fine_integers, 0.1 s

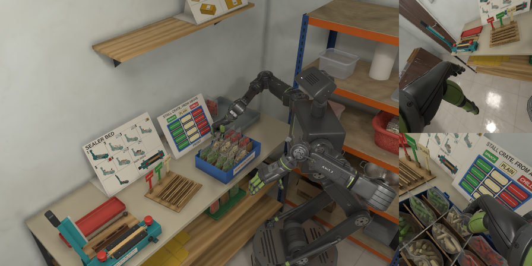R 464 -257 117, 8 27 -96, 93 -36 -2, 2, tips 15 37 124, 21 55 125, 4 54 125, -10 40 66, -21 39 59. L 308 359 345, 0 0 -100, -100 0 0, 96, tips 15 12 123, 21 -106 124, 4 -106 125, -13 -107 122, -28 -104 102. Base. Camera 554 1342 1361, 1 -80 -60, -100 2 -4
46437,-25707,11675,-24328,-16662,-3316,220,1452,3736,12445,2105,5468,12528,442,5444,12451,-977,3997,6606,-2118,3935,5911,30779,35918,34461,22204,-22203,9,9600,1502,1197,12309,2111,-10566,12424,399,-10619,12530,-1256,-10691,12154,-2816,-10437,10222,0,0,0

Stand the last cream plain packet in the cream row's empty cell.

46466,-25769,10169,-24322,-16677,-3468,51,1546,4142,12391,2051,5230,12418,450,5243,12355,-983,4044,6553,-2144,3980,5888,30781,35951,34442,22210,-22210,2,9600,1500,1196,12309,2112,-10564,12424,399,-10618,12530,-1257,-10692,12154,-2816,-10435,10223,7,22,2
